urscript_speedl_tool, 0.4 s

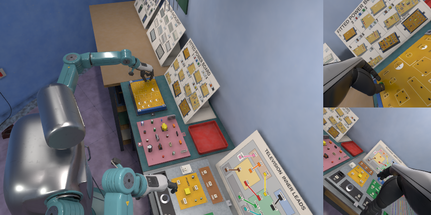R 5 796 296, 0 100 0, 96 0 28, 96, tips 15 -12 123, 21 106 124, 4 106 125. L -51 1013 1083, 8 100 2, -94 8 -33, 4, tips 15 -33 125, 16 -60 125, 6 -43 73. Base. Camera 1916, 3 76 65, 100 -3 0

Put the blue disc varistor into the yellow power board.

speedl(in_tool([0.000, 0.000, 0.000, 0.00, 0.00, 0.00]), a=5) # right
rq_move(0) # right
set_thumb([0.000, 0.000, 0.000]) # right
set_index([0.000, 0.000, 0.000]) # right
set_middle([0.000, 0.000, 0.000]) # right
speedl(in_tool([0.139, 0.008, -0.042, -0.03, 0.27, -0.03]), a=5) # left
rq_move(239) # left
set_thumb([0.000, 0.000, 0.000]) # left
set_index([0.000, 0.000, 0.000]) # left
set_middle([0.000, -0.002, 0.004]) # left
set_base([0.000, 0.000, 0.000])
